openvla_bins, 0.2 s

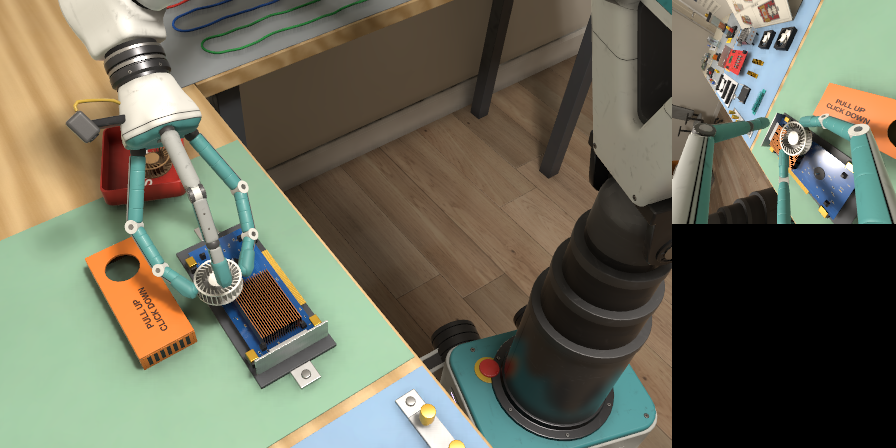R -116 50 676, 36 93 2, -29 8 95, 50, tips 0 -30 200, 28 16 200, -28 16 200. Camera 630, 0 -64 -77

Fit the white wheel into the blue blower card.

131 114 144 128 133 135 52 128 128 128 128 128 128 128 128 128
